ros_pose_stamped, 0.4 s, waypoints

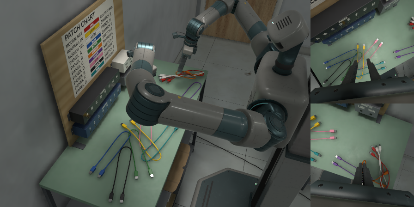R 501 -281 145, 20 4 -98, 18 -98 0, 3. L 584 104 218, 13 -5 -99, -38 -93 0, 36. Base. Camera 211 977 1054, 24 -70 -67, -94 -34 2
right_pose: {position: {x: 0.5015, y: -0.2814, z: 0.1449}, orientation: {x: -0.990, y: -0.092, z: -0.103, w: 0.009}}
right_gripper: {position: 0.0034}
left_pose: {position: {x: 0.5841, y: 0.1036, z: 0.2175}, orientation: {x: 0.979, y: -0.192, z: 0.068, w: 0.014}}
left_gripper: {position: 0.0360}
base: {forward: 0.0000, left: 0.0000, turn_left: 0.000}

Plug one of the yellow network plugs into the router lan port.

right_pose: {position: {x: 0.4752, y: -0.1958, z: 0.1570}, orientation: {x: -0.992, y: -0.069, z: -0.102, w: 0.009}}
right_gripper: {position: 0.0001}
left_pose: {position: {x: 0.5842, y: 0.1043, z: 0.2175}, orientation: {x: 0.979, y: -0.192, z: 0.068, w: 0.014}}
base: {forward: 0.0002, left: 0.0002, turn_left: 0.000}
